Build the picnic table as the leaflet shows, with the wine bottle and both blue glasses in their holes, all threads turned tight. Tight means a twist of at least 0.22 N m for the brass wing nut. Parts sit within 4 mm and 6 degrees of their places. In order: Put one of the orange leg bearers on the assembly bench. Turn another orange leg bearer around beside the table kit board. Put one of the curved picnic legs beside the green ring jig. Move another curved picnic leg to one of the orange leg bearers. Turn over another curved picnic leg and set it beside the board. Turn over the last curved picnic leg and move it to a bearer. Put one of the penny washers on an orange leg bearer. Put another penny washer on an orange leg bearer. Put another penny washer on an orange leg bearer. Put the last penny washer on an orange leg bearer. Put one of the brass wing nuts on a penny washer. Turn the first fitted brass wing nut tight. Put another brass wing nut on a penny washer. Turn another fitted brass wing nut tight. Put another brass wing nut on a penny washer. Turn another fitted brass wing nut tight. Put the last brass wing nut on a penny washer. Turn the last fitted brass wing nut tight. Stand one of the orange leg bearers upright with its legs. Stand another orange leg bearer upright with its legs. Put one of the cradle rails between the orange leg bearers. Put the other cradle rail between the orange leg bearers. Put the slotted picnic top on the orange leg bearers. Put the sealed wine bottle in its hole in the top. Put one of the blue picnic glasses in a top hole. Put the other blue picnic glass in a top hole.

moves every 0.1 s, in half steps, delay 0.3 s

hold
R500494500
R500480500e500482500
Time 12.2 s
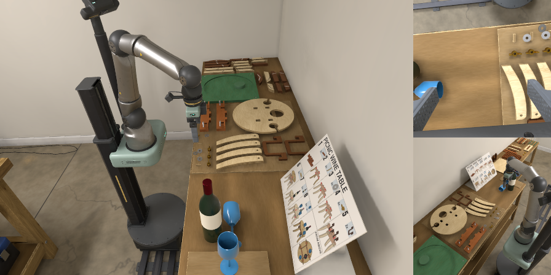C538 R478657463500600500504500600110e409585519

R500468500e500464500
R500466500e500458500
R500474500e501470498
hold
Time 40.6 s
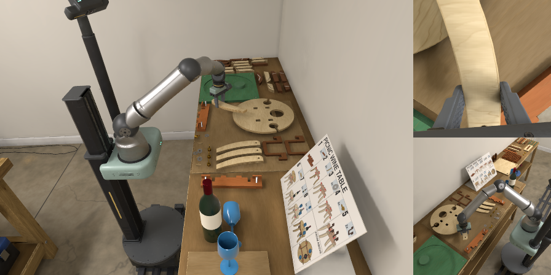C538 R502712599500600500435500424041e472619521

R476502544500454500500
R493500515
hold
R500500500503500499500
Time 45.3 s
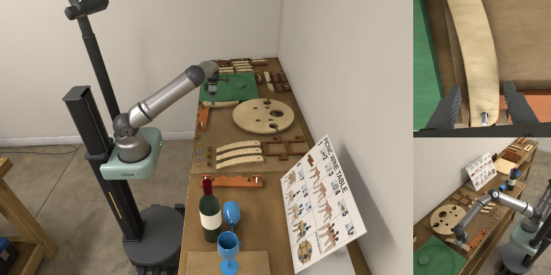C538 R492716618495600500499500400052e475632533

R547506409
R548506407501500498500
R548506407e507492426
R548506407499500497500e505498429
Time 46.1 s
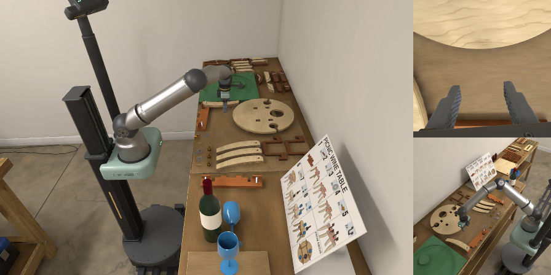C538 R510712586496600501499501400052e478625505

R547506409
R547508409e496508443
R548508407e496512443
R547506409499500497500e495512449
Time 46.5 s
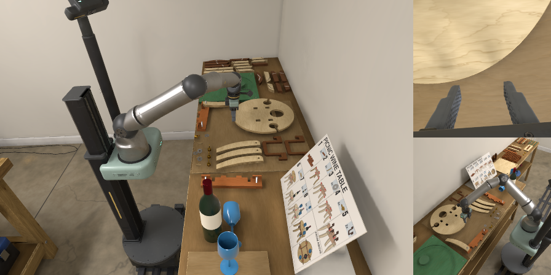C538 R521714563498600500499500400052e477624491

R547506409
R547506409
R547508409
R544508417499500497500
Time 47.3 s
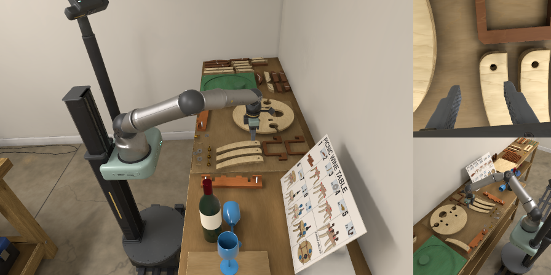C538 R542717523500600500499500400052e475629470

R500504500500500500497
R500522500
R499542502
R499544502
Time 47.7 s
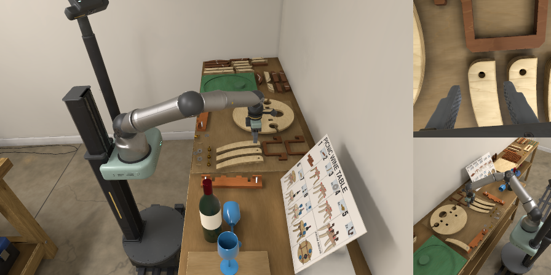C538 R544717521500600500499500400052e475630469

R500536500e509522497
R500526500
R500518500
hold
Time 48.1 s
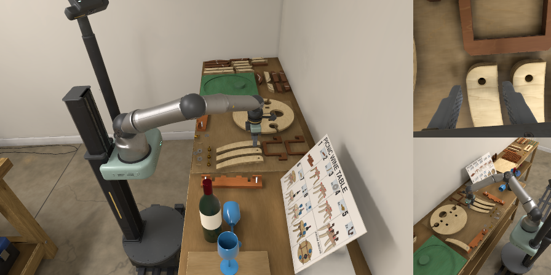C538 R543724521500600500499500400049e476633470

hold
R500500500
hold
R500500500500502500460
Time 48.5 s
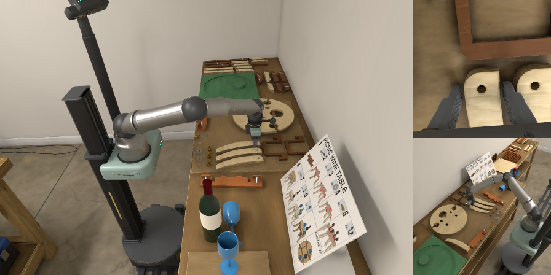C538 R543729521500600500499500400049e477635469

R500500500500502500460
R500500500500500500460
hold
hold
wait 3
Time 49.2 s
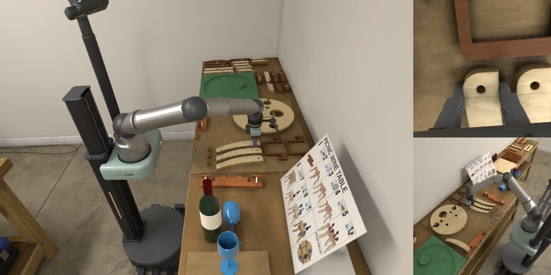C538 R543729521500600500498500400040e477635469

R500468500
R500436500
R498422499
R501424498499502502500
R500424496501510503500e484472499
R498420492500518500500
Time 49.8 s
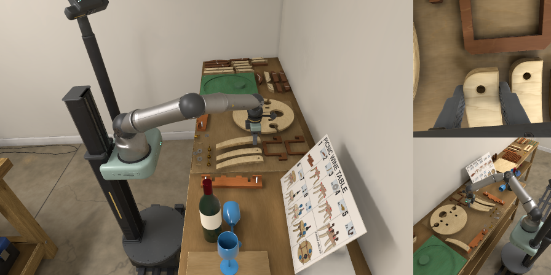C538 R543720521501600500498500400040e476632469

R498410484500530500500
R496400481499540502500
R498398477499544502500
R499400476500548500500
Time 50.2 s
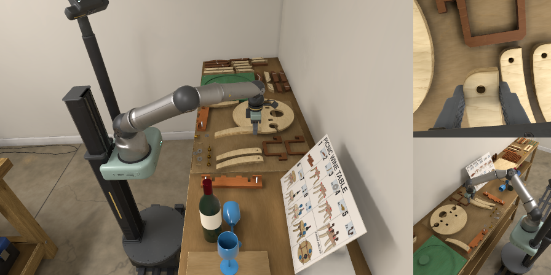C538 R543702519500600500488500401040e471624469

R498410470500560500500e471462505
R495424463500572500500e472468503
R494454461502580501500
R495480459502584501500
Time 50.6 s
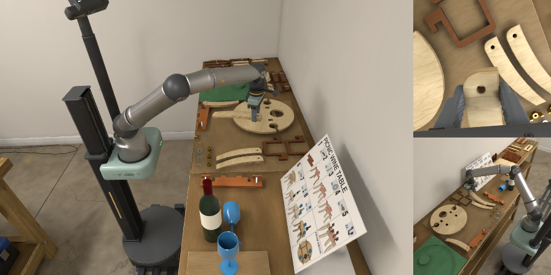C538 R543680514500600500453500412040e464613471

R497496457500586500500
R497500457499586502500
R497498457499584502500
R497500457500584500500
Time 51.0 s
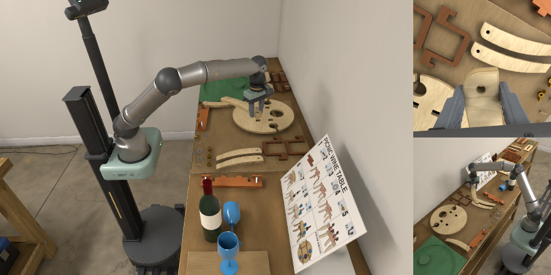C538 R542671505500600501410501456040e458606472

R494500458500586500500e483486496
R494500458502586501500
R497500457502586501500
R495498459500586500500
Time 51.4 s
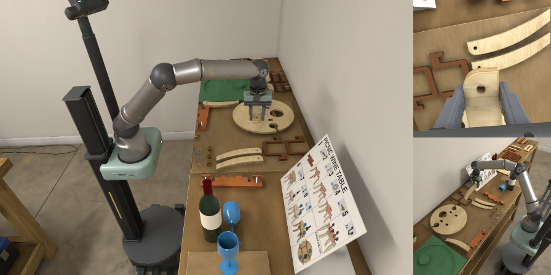C538 R541671497500600500401500512040e454602473

R495500459500586500500
R497500457500584500500
R497500457500584500500
R494498458500586500500e491494499
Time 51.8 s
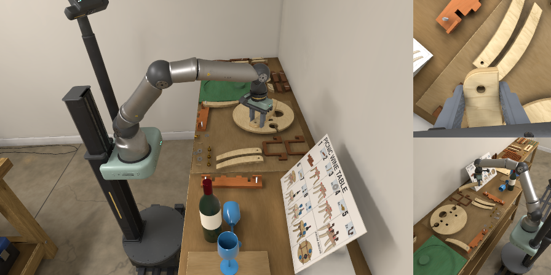C538 R540671486500600500436500577040e452600473

R494498458501586498500e492496497
R496500455501586498500e494496501
R497500457500586500500e498496503
R495500459500586500500e501496503
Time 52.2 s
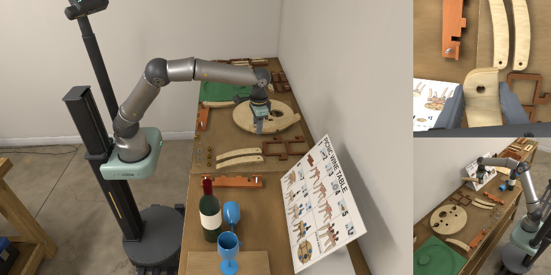C538 R539671477500600500496500600040e450598474

R497502457500586500500e499498502
R497510457498584499500e502502501
R496540462498580499500
R496570466500572500500
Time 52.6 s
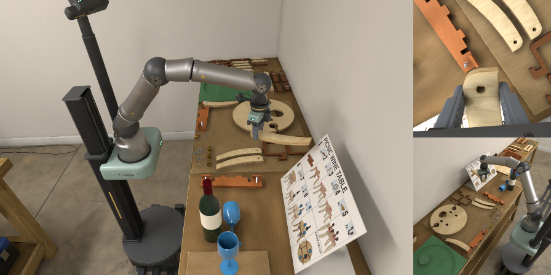C538 R538671468500600501552500585040e449597474

R497590472501558498500
R498600477498544499500
R497602482498538499500
R499604483500538500500
